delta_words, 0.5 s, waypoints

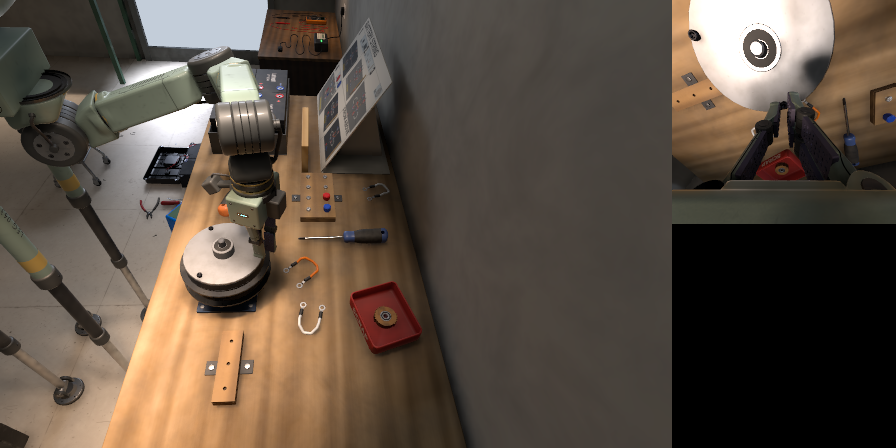R -101 518 422, 0 100 0, 28 0 96, 8. Camera 636, 5 73 68, 100 -7 0

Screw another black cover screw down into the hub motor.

R left 3 up 1 near 4 cw 43 close 2
